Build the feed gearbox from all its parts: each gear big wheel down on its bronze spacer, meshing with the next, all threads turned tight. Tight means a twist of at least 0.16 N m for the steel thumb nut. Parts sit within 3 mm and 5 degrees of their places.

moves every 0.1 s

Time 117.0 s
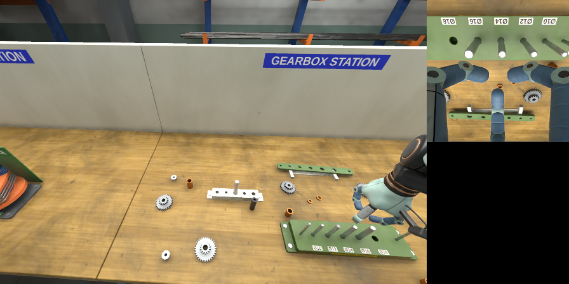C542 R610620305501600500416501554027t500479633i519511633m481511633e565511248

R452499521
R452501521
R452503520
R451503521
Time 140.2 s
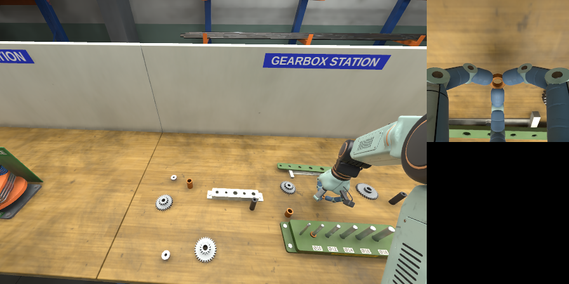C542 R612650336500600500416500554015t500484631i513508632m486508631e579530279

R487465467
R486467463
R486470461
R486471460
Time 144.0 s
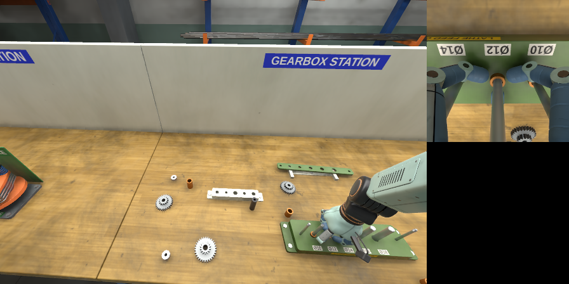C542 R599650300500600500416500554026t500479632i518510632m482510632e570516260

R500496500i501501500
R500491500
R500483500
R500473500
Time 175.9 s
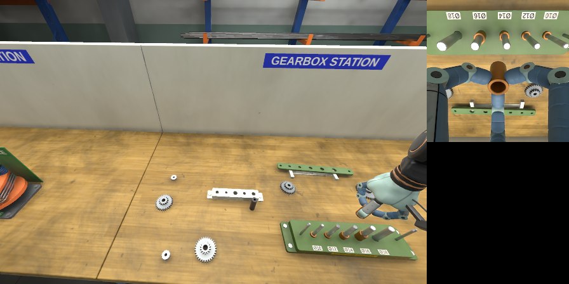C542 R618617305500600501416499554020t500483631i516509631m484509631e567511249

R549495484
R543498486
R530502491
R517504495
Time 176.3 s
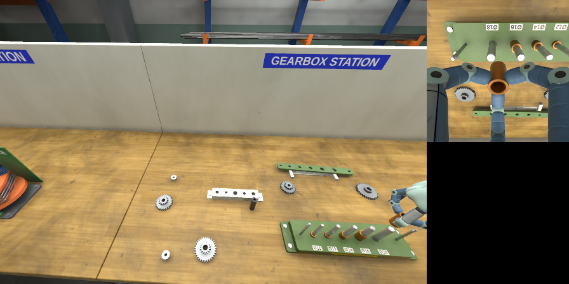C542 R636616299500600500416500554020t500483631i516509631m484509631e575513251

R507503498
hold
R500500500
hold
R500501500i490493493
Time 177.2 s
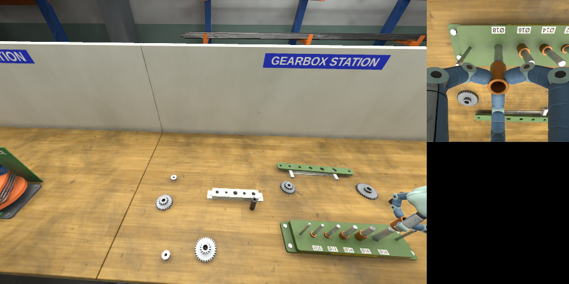C542 R638621298501600500416500554020t500483631i516509631m484509631e577515253

R499517500
R500518500
R500524500
R500531500
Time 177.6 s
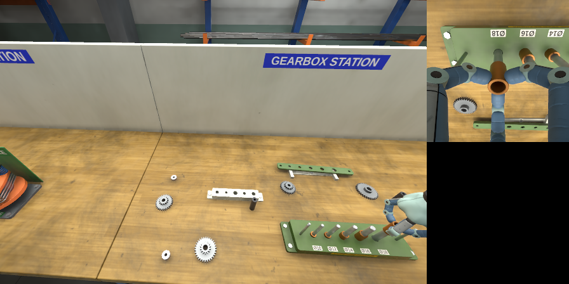C542 R638630298500600500416500554020t500483631i516509631m484510631e581517256

R500531500
R500528500
R500521500
R500513500
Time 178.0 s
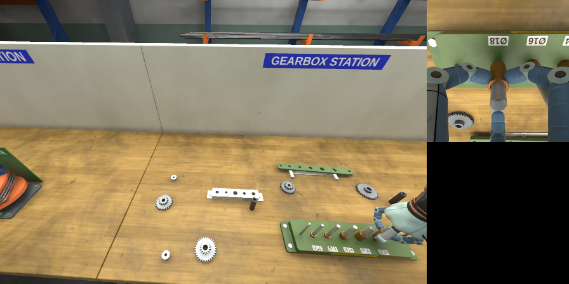C542 R638642298500600500416500554020t500483631i516509631m484510631e586521260

R500506500
hold
hold
Rt500503498i495496497m506496497
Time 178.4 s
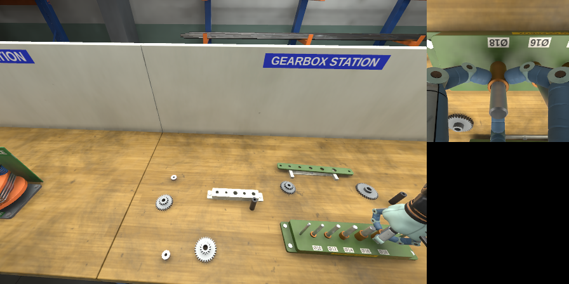C542 R638643298501600500416500554020t500483631i516509631m484510631e586521261

Rt500500501i499500500m501500500
Rt500498500i502501500m498501500
Rt500496500i503502500m496502500
Ri503502500
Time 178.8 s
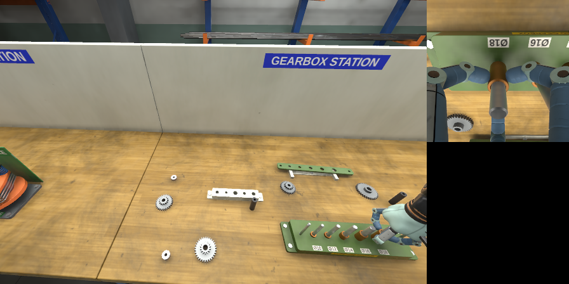C542 R638643298501600500416500554026t500479632i518510632m481511632e586521261

Rt500497500
Rt500498500i502501500
Rt500498501i501501501m499501501
R500499500i501501501
hold
R500496500t500499500
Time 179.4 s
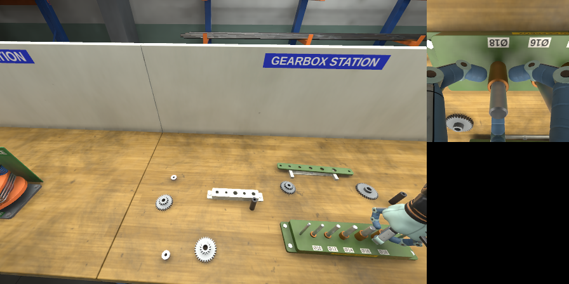C542 R638643298501600500416500554031t500476633i521512632m480512632e586521261

R500491500m499500500
R500481500
R500471500500500501500
R500465500
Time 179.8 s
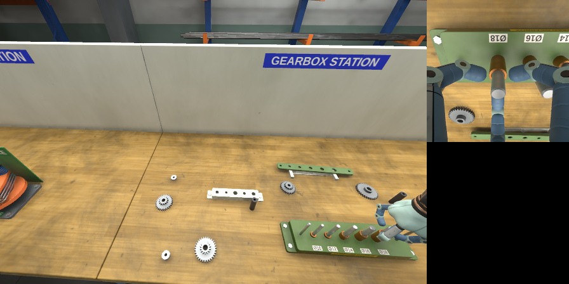C542 R638635298500600500416500554032t500476632i521512633m479512632e583518258

R500465500
R507470497
R520480492
R533493486
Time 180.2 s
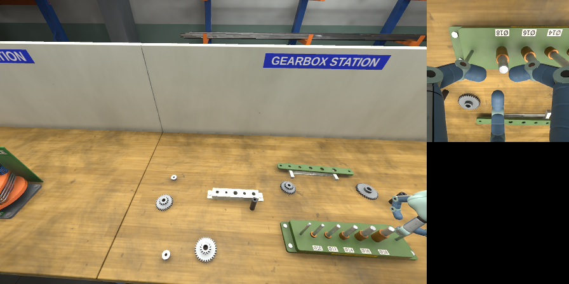C542 R642623296500600500416500554032t500476632i521512633m479512632e581516254

R544503482
R549508480
R550511479
R549514479
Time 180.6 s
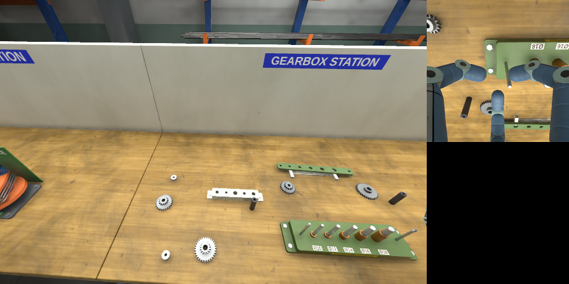C542 R662625288499600500416499554032t500476632i521512633m479512632e593521255

R549516479
R548518480
R547522481
R541527483
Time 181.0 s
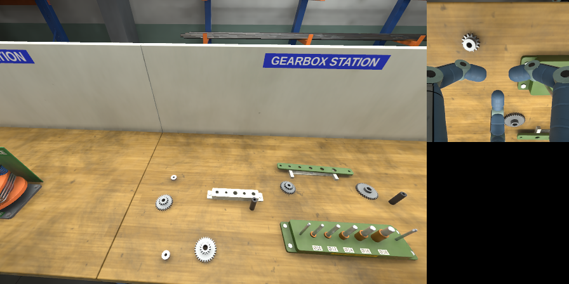C542 R683633280499600500416499554032t500476632i521512633m479512632e610532255

R534532486
R523529491
R511522496
R503513499
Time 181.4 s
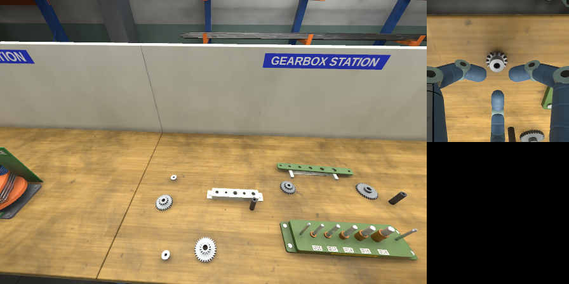C542 R693645275499600500416499554032t500476632i521512633m479512632e620541254

R500505500
hold
hold
R500505500
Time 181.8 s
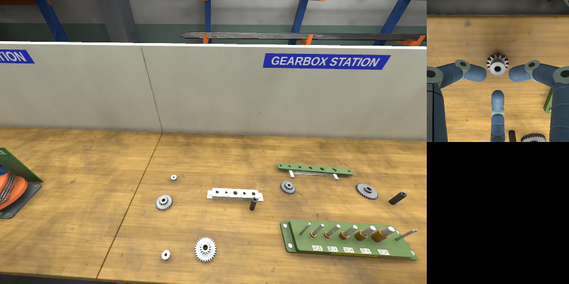C542 R694646275500600500416500554032t500476632i521512633m479512632e621542254

R500511500
R500516500
R500517500
R499515500
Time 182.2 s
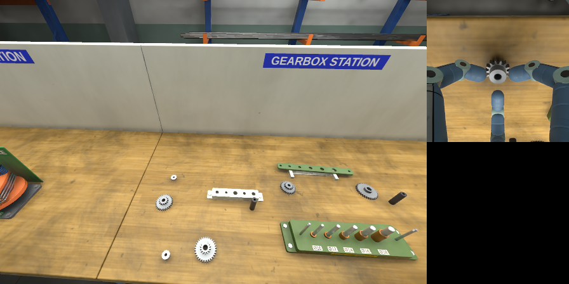C542 R694652275500600500416500554032t500476632i521512633m479512632e622544255

R500511500
R500506500
hold
hold
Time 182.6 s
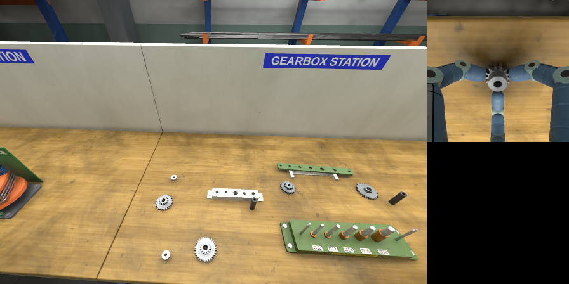C542 R694655275500600500416500554032t500476632i521512633m479512632e623546255

R500500500
Rt500505500i496498500m504498500
hold
Rt500505500i495498500m504498500
Rt500503500i496498500m504498500
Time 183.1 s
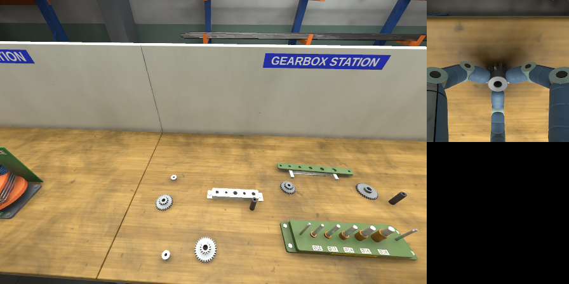C542 R694655275500600500416500554023t500481633i516510633m483510633e623546255

Rt500503500i497498500m504498500
Rt500500499i498498498m502499498
Rt500503497i493496495m506496495
Rt500507495i489494492m510494492
R500499500t500508495i488494492m511494493
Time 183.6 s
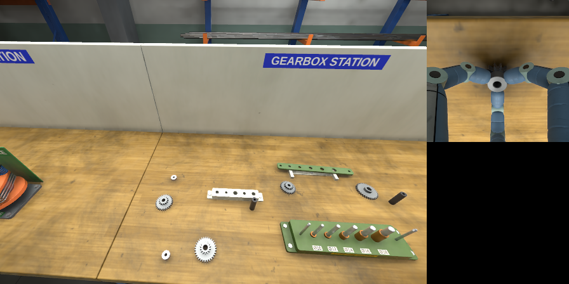C542 R694655275500600500416500554020t500481632i515508632m484509631e623546255

R500493500
R498484501
R493472502
R485462503
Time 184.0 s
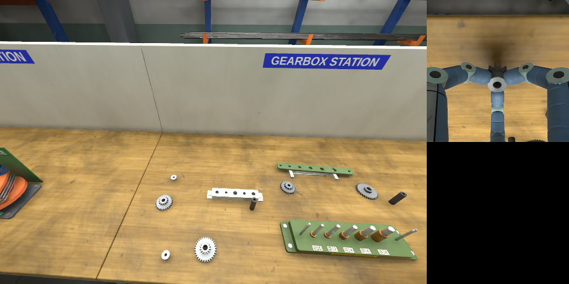C542 R692649275500600500416500554019t500482631i514508632m484509631e620542255

R474459506
R463461509
R455468511
R451475512
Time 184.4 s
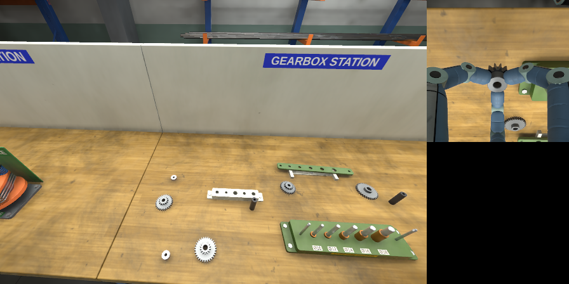C542 R678633279501600500416500554019t500482631i514508632m484509631e605528254

R449482512
R447485513
R446488513
R445490514
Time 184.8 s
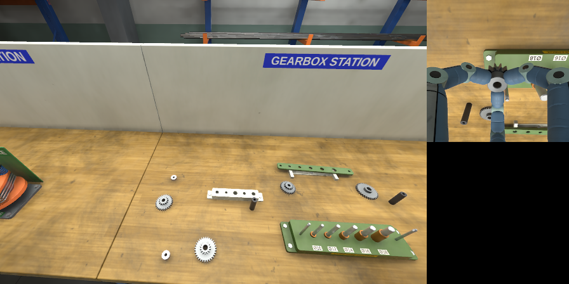C542 R655626284501600500416501554019t500482631i514508632m484509631e588518252

R446493514
R445494514
R445494513
R445495513
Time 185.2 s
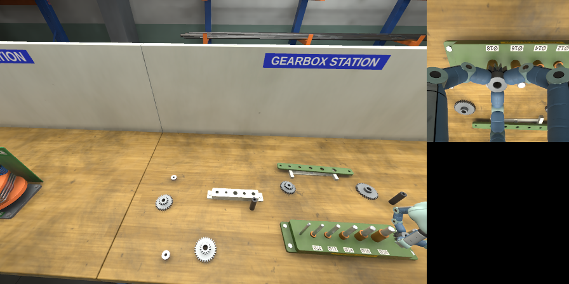C542 R631623290501600500416501554019t500482631i514508632m484509631e572512248

R446495513
R446495514
R446495514
R446496514
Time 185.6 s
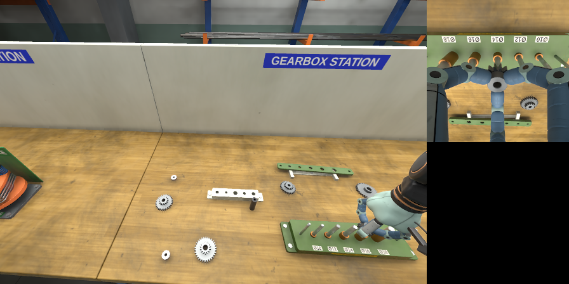C542 R608621295501600500416501554019t500482631i514508632m484509631e560509242

R448498513
R455500511
R468503508
R481506505
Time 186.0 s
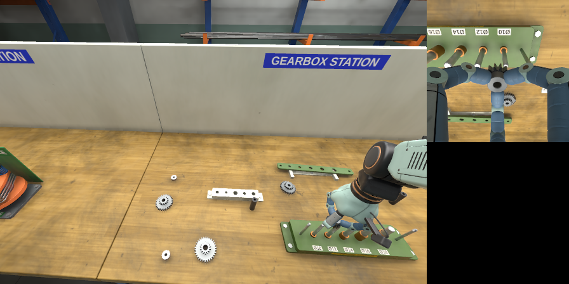C542 R589621300500600500416500554019t500482631i514508632m484509631e556508237

R491504503
R498501501500500500500
hold
hold
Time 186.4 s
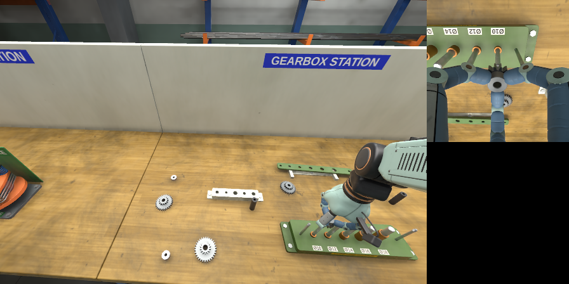C542 R587622300500600500416500554019t500482631i514508632m484509631e556508237

R500505501i490493493
R500511500
R500514500
R500513500
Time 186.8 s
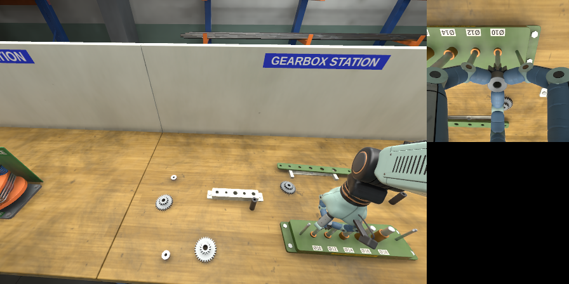C542 R587626301500600500416500554019t500482631i515508632m484509631e558508240

R499514500
R500516500
R500522500
R500528500
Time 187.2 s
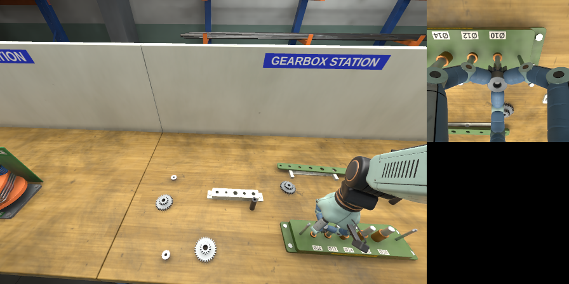C542 R587634301500600500416500554019t500482631i515508632m484509631e560510246

R500529500
R500525500
R500518499
R500511500
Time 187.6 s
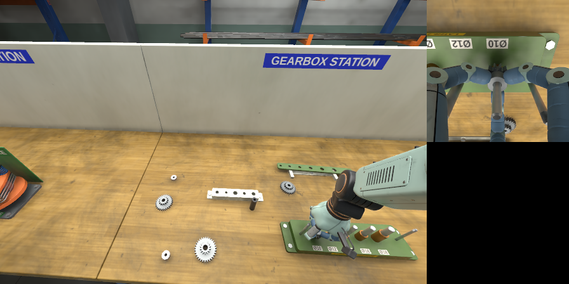C542 R587645300500600500416500554019t500482631i515508632m484509631e563513254

R500505500
hold
hold
hold
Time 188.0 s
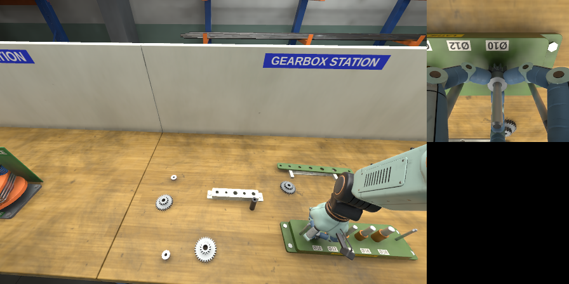C542 R587646301500600500416500554019t500482631i515508632m484509631e564513255

Rt500504497i493496496m506496496
Rt500501500i499499500m501499500
Rt500498500i501501500m499501500
Rt500496500i503502500m497502500
Rt500492501i508505500m493504500
Rt500487501i513508500m488507501
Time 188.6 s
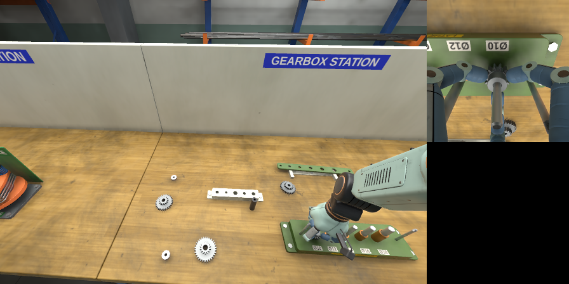C542 R587646301500600500416500554031t500475632i520511632m480511632e564513255

Rt500491501i510506501m491506501
hold
hold
R500499500
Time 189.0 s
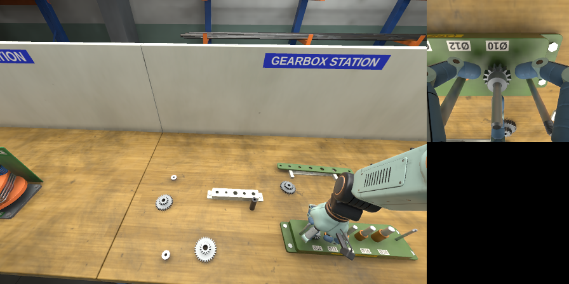C542 R587646301500600500416500554048t500468633i528516633m472516633e564513255

R500497500
R500493500
R500486500
R500475500
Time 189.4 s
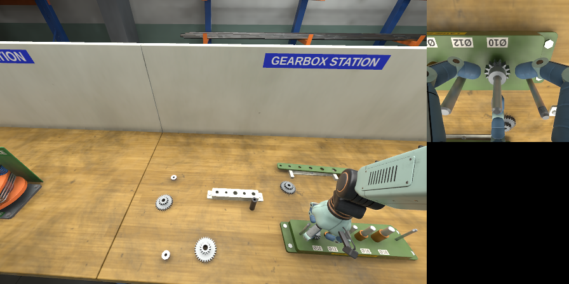C542 R586641300500600500416500554048t500468633i528516633m472516633e563512252

R500468500
R500465500
R500467502
R500472505
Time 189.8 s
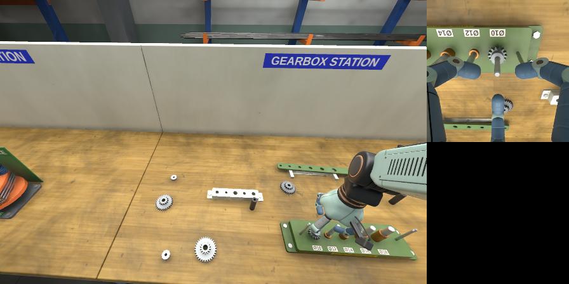C542 R587627301500600500416500554048t500468633i528516633m472516633e558508242

R499482514
R499495528500501500500
R499507539500502500500
R498516546500502500500
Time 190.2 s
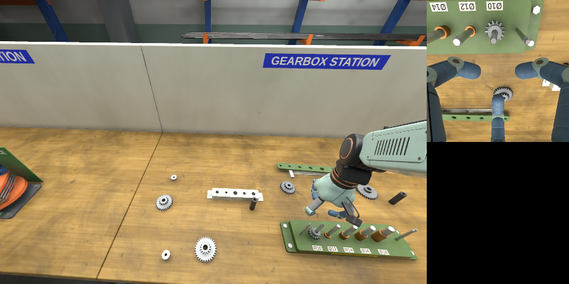C542 R586626314500600500417500556048t500468633i528516633m472516633e560510247

R498520547500502500500
R498522547500502500500
R498523547501502500500
R498523547501502500500
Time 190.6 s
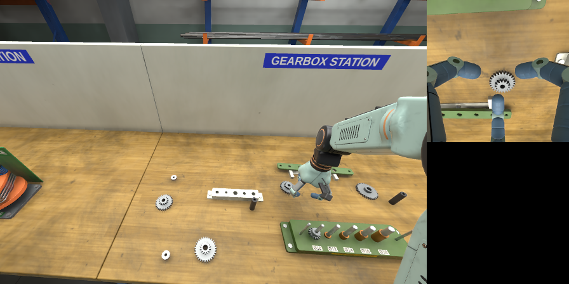C542 R585635334500600499419501558048t500468633i528516633m472516633e565518266

R498523545501502500500
R499523540
R499521531501501500500
R499516520501501500500
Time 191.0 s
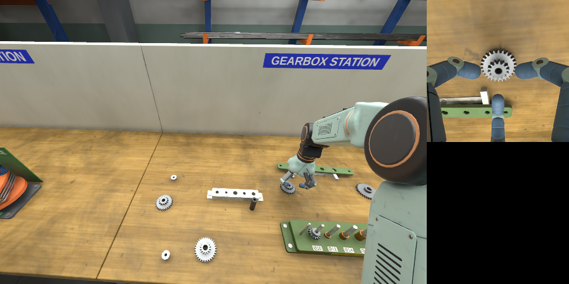C542 R584645350500600499420501560048t500468633i528516633m472516633e567529282

R500510509
R500505503
hold
hold
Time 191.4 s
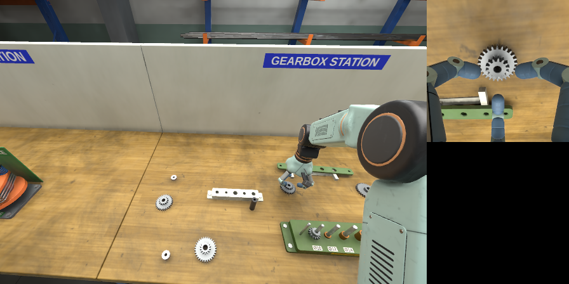C542 R584647351500600500420500560048t500468633i528516633m472516633e567532284

R500505500
R500510500
R500515500
R500517500
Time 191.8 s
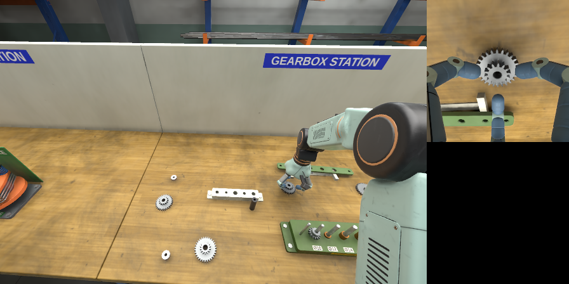C542 R584651351500600500420500560048t500468633i528516633m472516633e568533286

R500515500
R500511500
R500506500
hold
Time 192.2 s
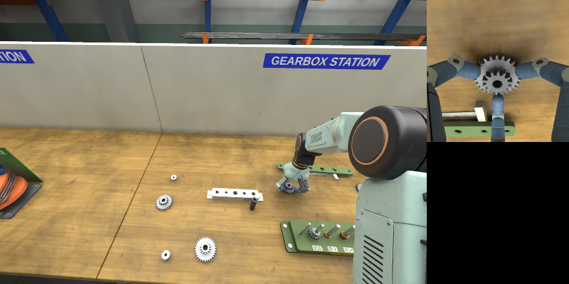C542 R584655351500600500420500560048t500468633i528516633m472516633e568536288

hold
Rt500505500i495497500m505497500
Rt500501500i498499499m502499499
Rt500503499i494497498m505497498
Rt500506500i496498500m504497500
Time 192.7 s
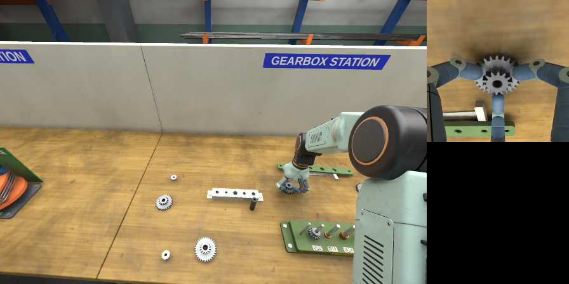C542 R584655351500600500420500560040t500471632i524514632m476514631e568536288

Rm503498501
Ri497498501m503498501
Rt500499500i499499500m501499500
Rt500502498i494497497m506497497
Rt500506496i490494494m510494494
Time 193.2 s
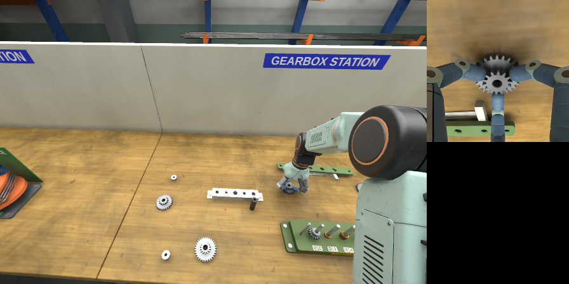C542 R584655351500600500420500560033t500475632i521512632m479512632e568536288

Rt500507496i490494494m510494494
R500499500t500505497i494496496m506496496
R500494500
R501487498
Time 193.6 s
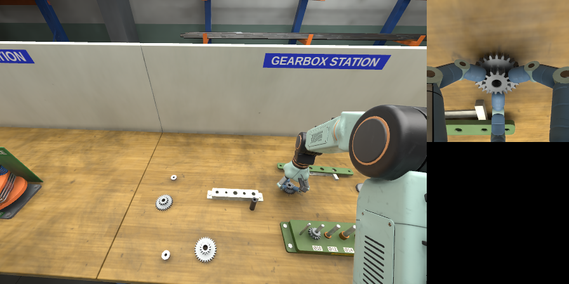C542 R584655351500600500420500560031t500475632i519512631m480512631e568535288

R503477491t500507497i493495496m507495496
R505468482t500508496i492494495m508494495
R507465471500499500500t500509495i491493494m509493494
R510467464500498500500
